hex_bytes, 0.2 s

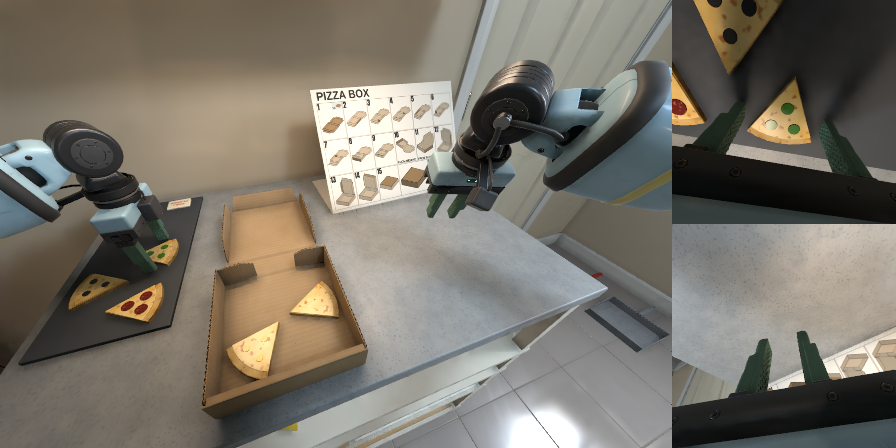R 204 258 360, 0 95 31, -100 -1 4, 30. L -367 334 332, -1 100 1, -29 -1 96, 83. Base. Head 3 39. Camera 362, 0 63 78, 100 0 0

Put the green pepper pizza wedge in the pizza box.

800800800800800800BA28017FE8368008008003EB800800800800800
